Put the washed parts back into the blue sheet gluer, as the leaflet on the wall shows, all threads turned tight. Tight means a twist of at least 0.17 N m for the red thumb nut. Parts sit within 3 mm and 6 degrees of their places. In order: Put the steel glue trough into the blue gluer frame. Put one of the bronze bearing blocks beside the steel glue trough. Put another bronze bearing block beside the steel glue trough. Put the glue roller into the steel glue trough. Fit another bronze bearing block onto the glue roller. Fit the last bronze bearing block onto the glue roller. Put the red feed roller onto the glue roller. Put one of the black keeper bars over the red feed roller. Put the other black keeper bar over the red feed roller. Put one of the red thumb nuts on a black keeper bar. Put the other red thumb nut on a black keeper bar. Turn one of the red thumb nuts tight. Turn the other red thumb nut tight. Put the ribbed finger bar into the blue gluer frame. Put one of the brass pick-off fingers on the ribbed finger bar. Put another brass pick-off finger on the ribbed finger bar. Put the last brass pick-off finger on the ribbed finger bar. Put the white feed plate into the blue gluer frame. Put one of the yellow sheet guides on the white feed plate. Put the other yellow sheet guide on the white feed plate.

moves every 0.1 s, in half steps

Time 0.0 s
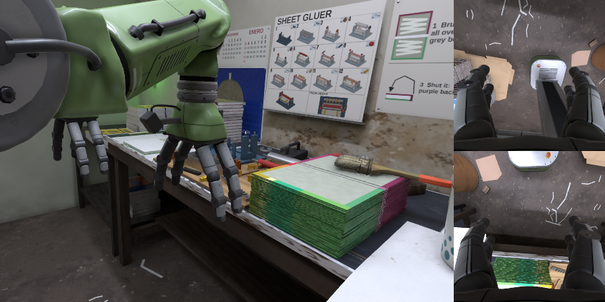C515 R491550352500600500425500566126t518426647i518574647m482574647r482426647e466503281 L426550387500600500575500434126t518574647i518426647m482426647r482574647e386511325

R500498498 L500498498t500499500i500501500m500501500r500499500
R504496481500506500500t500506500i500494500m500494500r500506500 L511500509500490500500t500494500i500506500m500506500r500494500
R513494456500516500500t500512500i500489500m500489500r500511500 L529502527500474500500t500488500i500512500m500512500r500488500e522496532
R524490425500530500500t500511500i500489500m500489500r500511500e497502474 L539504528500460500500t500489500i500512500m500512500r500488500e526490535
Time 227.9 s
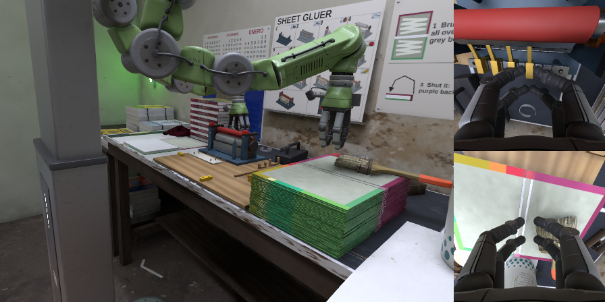C515 R575543432500600499560500580014t518485647i518515647m482515646r482485646e504502416 L517566566509599486434516574011t518514646i518486646m482492644r482507645e454507524

Lt500502500i500499499m500499500
Lr500501500
hold
Lt500502500
hold
L502500500
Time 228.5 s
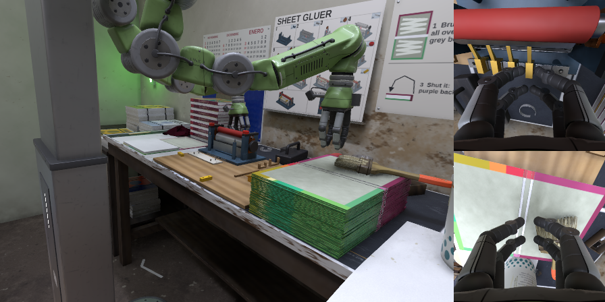C515 R575543432500600499560500580014t518485647i518515647m482515646r482485646e504502416 L517566566509599486434516574014t518515646i518485646m482491644r482508644e454507524

L502498500t500501501
hold
Li500501500
Lt500499500
hold
L502498500t500502500i500498501m500496500r500504501
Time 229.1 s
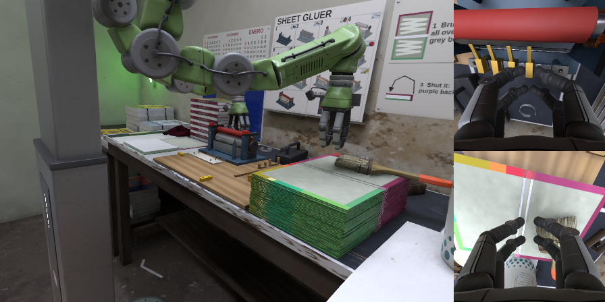C515 R575543432500600499560500580014t518485647i518515647m482515646r482485646e504502416 L517566566509599486434516574013t518515646i518486646m482491644r482508644e454507524

L502478500i500497501m500494501r500507502
L504454496m500493502r500508502
L505438475500498500500t500501500i500498500m500494502
L509434451502496502500i500498500r500504501
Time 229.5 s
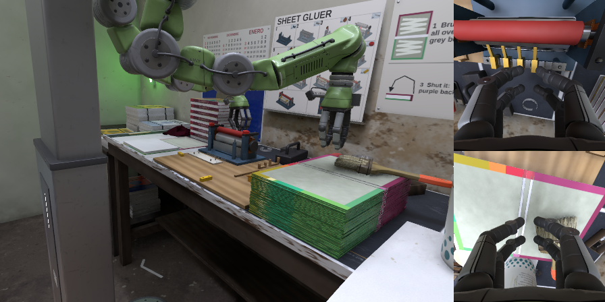C515 R575543433500600499560500580014t518485647i518515647m482515646r482485646e504502416 L517556564510599487434516573018t518517647i518483646m482484646r482516646e454506523

L510440426502494504500
L514450410502494504500
L514468394502492504500m500499500
L517482381504492504500
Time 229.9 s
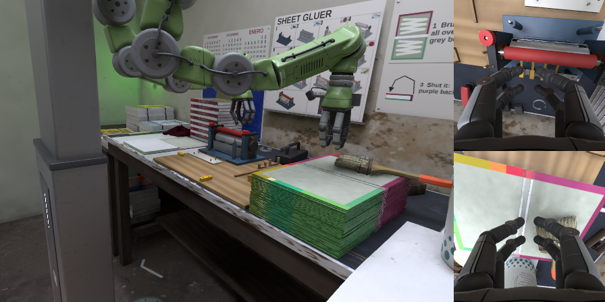C515 R575543432500600499560500580014t518485647i518515647m482515646r482485646e504502416 L519547545508599490430513570020t518518647i518482646m482483647r482517647e453507513

L516490375505492506500
Re498502500 L518490375503492506500e491498439
L518494375503490506500
L518502377503490506500
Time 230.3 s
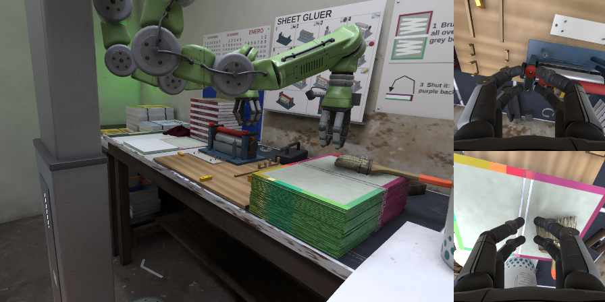C515 R575542432500600500560500580014t518485647i518515647m482515646r482485646e504502416 L522544519506600494425508566020t518518647i518482646m482482647r482517647e451508500

L516516388502492504500
L515524400502492504500
L513546404502492504500
L515564402502494504500
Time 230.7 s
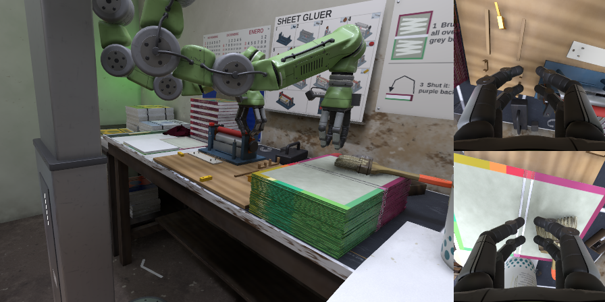C515 R575542432500600499560500580014t518485647i518515647m482515646r482485646e504502416 L524551498503600497421504561020t518518647i518482646m482482647r482517647e451512491

L515574400502494504500
L515572400502492504500
L515570404502492502500
L514568410502494502500
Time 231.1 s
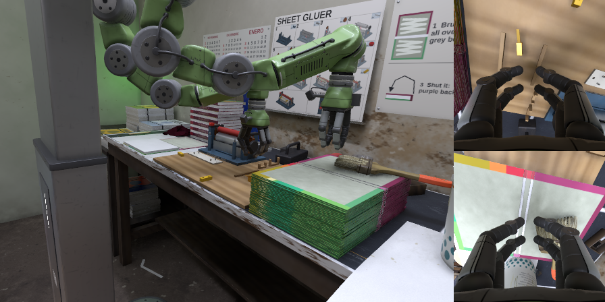C515 R575542432500600499560500580014t518485647i518515647m482515646r482485646e504502416 L527566478501600500418501557020t518518647i518482646m482482647r482517647e452518483

L511558438500496502500
L506548467
L505528489
hold
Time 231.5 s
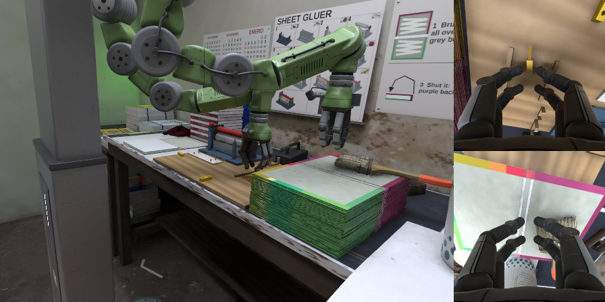C515 R575543432500600500560500580014t518485647i518515647m482515646r482485646e504502416 L528573472500600500417500556020t518518647i518482646m482482647r482517647e453520480

hold
L502502500
hold
hold
hold
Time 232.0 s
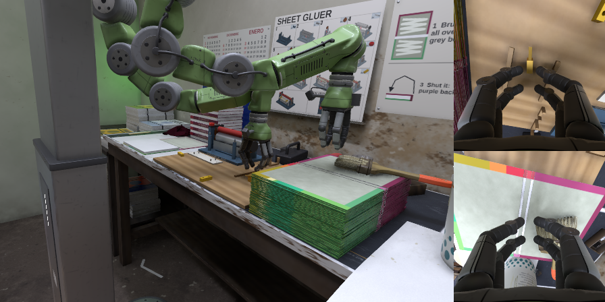C515 R575542432500600500560500580014t518485647i518515647m482515646r482485646e504502416 L528573471500600500417500556020t518518647i518482646m482482647r482517647e453520480

hold
L504516504
L504530504
L504536504
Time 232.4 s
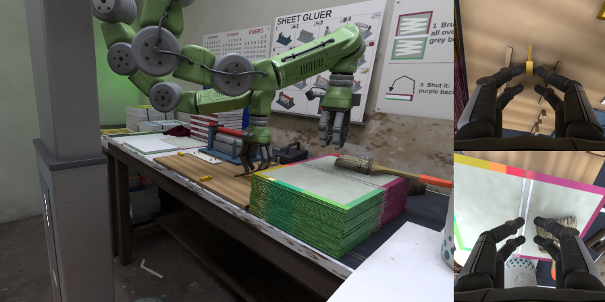C515 R575542432500600500560500580014t518485647i518515647m482515646r482485646e504502416 L528577472500600500417500556020t518518647i518482646m482482647r482517647e453521480

L504530502
L502520500
hold
hold
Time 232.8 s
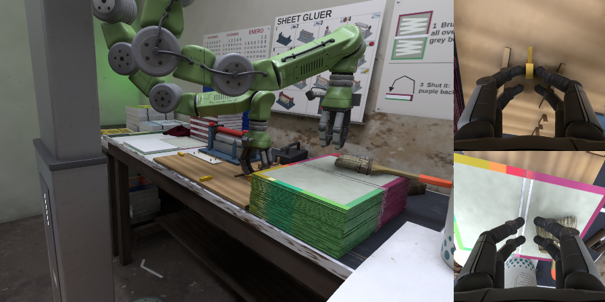C515 R575542432500600500560500580014t518485647i518515647m482515646r482485646e504502416 L528580472500600500417500556020t518518647i518482646m482482647r482517647e452522480

hold
Lt500497500i500502500m500503500r500497500
Lt500495500i500505500m500505500r500495500
Lr500495500
Lt500495500i500505500m500505500r500495500
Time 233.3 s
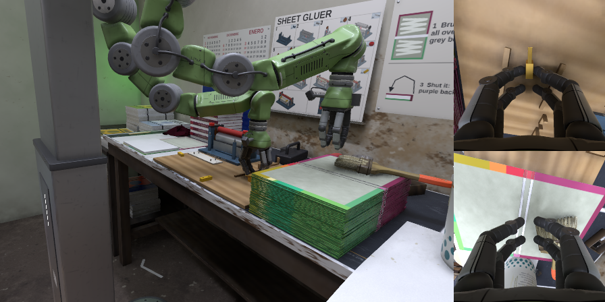C515 R575542432500600500560500580014t518485647i518515647m482515646r482485646e504502416 L528580472500600500417500556011t518513647i518486646m482486647r482513647e452522480

Li500505500m500504500r500496500
Lt500496499i500505498m500505498r500495498
Lt500492496i500512495m500511495r500488495
Lt500487493i500519490m500517491r500483491
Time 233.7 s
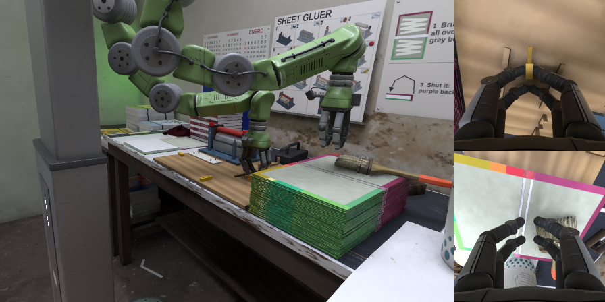C515 R575542432500600500560500580014t518485647i518515647m482515646r482485646e504502416 L528580472500600500417500556008t518511646i518488646m482493644r482506644e452522480

hold
Lt500487494i500520491m500514493r500486493
Li500519492
hold
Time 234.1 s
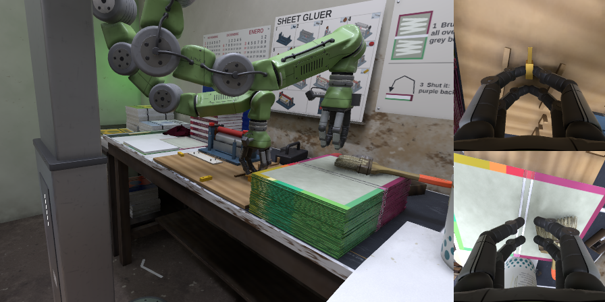C515 R575542432500600500560500580014t518485647i518515647m482515646r482485646e504502416 L528580472500600500417500556007t518511646i518488646m482494644r482505644e452522480

hold
L502488502
L501474508
L499458530500502498500
